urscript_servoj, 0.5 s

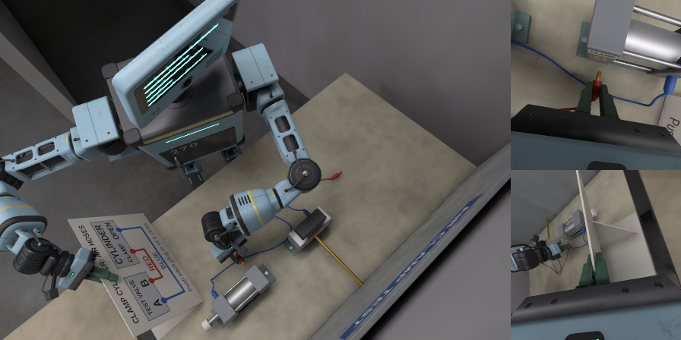R joints 92 94 -72 119 -63 51 8, 432 -363 237, 45 58 -68, 29 -82 -50, 3. L joints 94 8 -94 96 54 -93 -71, 473 -11 58, 36 13 -93, 34 -94 0, 14. Torso joints 472. Base. Camera 690 63 1134, -43 8 -90, 35 93 -8
servoj([1.6141, 1.6331, -1.2591, 2.0693, -1.0938, 0.8942, 0.1309]) # right
rq_move(249) # right
servoj([1.6365, 0.1379, -1.6330, 1.6668, 0.9510, -1.6240, -1.2420]) # left
rq_move(222) # left
set_torso([0.472])
set_base([0.000, 0.000, 0.0000])

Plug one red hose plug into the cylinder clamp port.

servoj([1.6142, 1.6339, -1.2590, 2.0705, -1.0950, 0.8935, 0.1317]) # right
rq_move(254) # right
servoj([1.6414, 0.1610, -1.6240, 1.6238, 0.9607, -1.5898, -1.3011]) # left
rq_move(254) # left
set_base([0.000, 0.000, -0.0002])
